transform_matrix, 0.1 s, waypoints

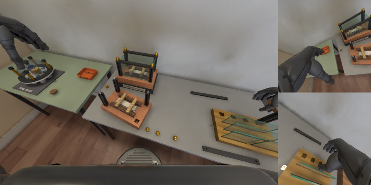R 325 -611 234, 1 1 -100, 94 -33 0, 55, tips 15 12 124, 21 82 126, 4 82 125, -12 82 122, -27 84 110. L 369 357 474, 0 0 -100, -100 0 0, 96, tips 15 12 123, 21 -106 124, 4 -106 125, -13 -107 122, -28 -104 102. Base. Head 0 51. Camera 67 -1 651, 62 0 -78, 0 -100 0
right matrix: 0.333 0.943 0.006 0.325 0.943 -0.333 0.006 -0.611 0.007 0.003 -1.000 0.234; gripper: 0.055; thumb: 0.015 0.012 0.124; index: 0.021 0.082 0.126; middle: 0.004 0.082 0.125; ring: -0.012 0.082 0.122; little: -0.027 0.084 0.110
left matrix: 0.000 -1.000 0.000 0.369 -1.000 0.000 -0.003 0.357 0.003 0.000 -1.000 0.474; gripper: 0.096; thumb: 0.015 0.012 0.123; index: 0.021 -0.106 0.124; middle: 0.004 -0.106 0.125; ring: -0.013 -0.107 0.122; little: -0.028 -0.104 0.102
base: 0.000 0.000 0.000
head: -0.001 0.898

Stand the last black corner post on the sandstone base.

right matrix: 0.304 0.953 0.007 0.309 0.953 -0.304 -0.002 -0.704 0.000 0.007 -1.000 0.234; thumb: 0.015 0.011 0.124; index: 0.021 0.083 0.125; little: -0.028 0.084 0.109
left matrix: 0.000 -1.000 0.000 0.370 -1.000 0.000 -0.001 0.357 0.001 0.000 -1.000 0.473
head: 0.000 0.897
